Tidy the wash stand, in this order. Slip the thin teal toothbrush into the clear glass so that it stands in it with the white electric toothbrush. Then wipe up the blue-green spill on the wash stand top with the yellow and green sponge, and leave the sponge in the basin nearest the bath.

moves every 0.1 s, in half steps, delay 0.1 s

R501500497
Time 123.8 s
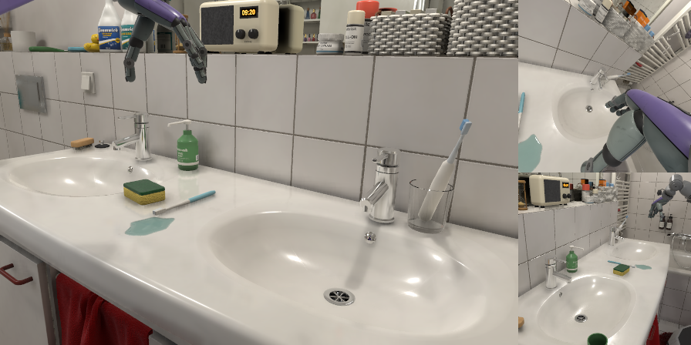C515 R462504414500600500599500514093t515490622i521603619m504605623r487605619l472601598e430464384

Rm500499500
Ri498500500m500485501r500493502l500498501
Ri496500500m500461494r500464501l501481507
Ri495500500m501442477r501441485l504457503
Rm502447465r503437465l509439482
Rm502468470r505459461l509450468
Ri499500500r503482470l507472469
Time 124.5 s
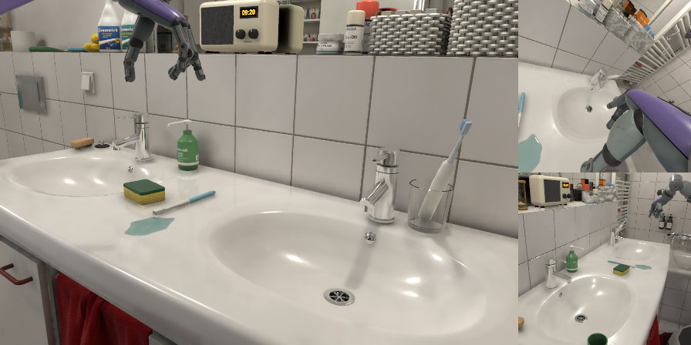C515 R462504414500600500599500514068t515490622i516603619m505543599r490541601l477549597e430464384

Rm501496493r501497490l503491482
Rm500499497r500499493l502498494
R500508504502504499500t500504500i500497501l501499497
R499522516504508498500t500507500i499494502l501500499
R497544532506516499500t500510500i499491503
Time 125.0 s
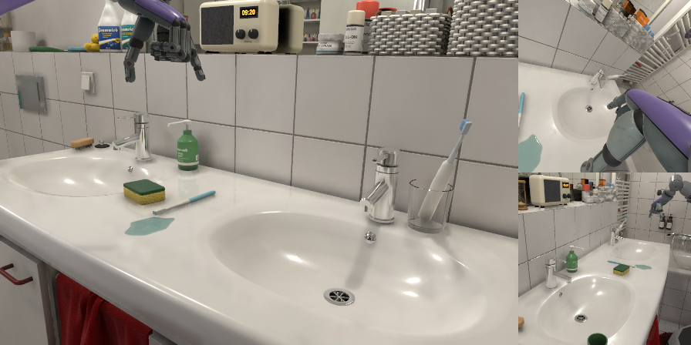C515 R462505415501600501599499512062t515492622i516602619m506536587r491532579l482532571e429466386

R495564546510524498500t500511500i499490503
R494580560514530496500t500511496i500489497
R492592570516534497500t500512489i500489491
R492598574516536497500t500510487i501489486
R491598572514538498500t501509488i502490486
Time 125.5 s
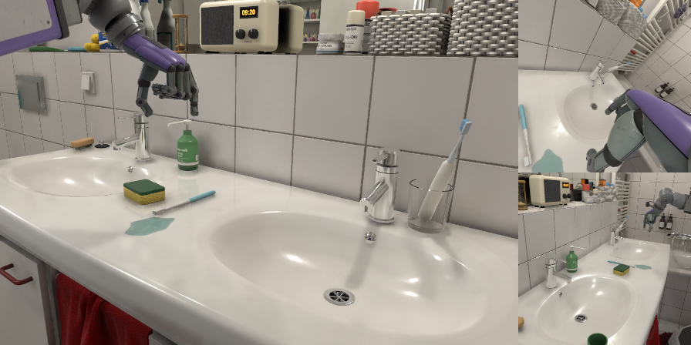C515 R460525431504599510599497487036t515510616i515585617m506537587r491532579l482532571e426484403

R491598572516538497500t501508492i502490491
R491596572516536497500t501509495i501490496
R491596572516536497500t501510497i501491499
R492596574516536497500t501510498i500495500
R492592565514532496500t501504499i501495500
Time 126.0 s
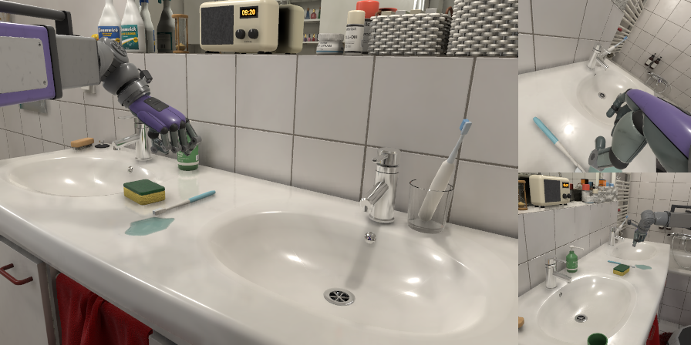C515 R458551451513597521589498454016t517523605i517571605m506536587r491532579l482532571e422506428

R494586549510526498500
R496572530506516499500t500500499
R499554512504506500500t500502500
R500528500
R500510496t500503499i500495498m500499499r500499498l500500499
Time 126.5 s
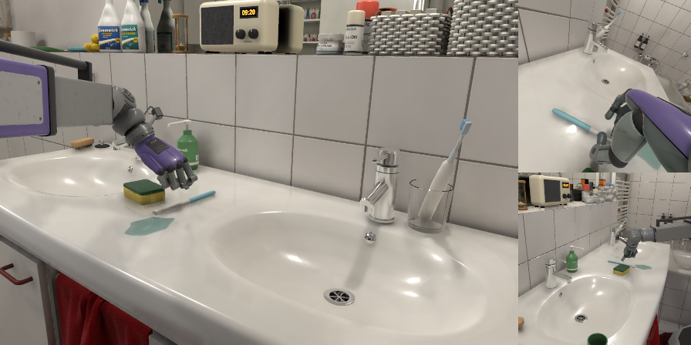C515 R457571461519595525580500440009t517527604i518567605m506536587r491532579l482532571e421521437

Rt500501500i499500500m501500500r500499499l500500501
Ri500501500m500500501
Rm500500501l500500501
Ri500501500
hold
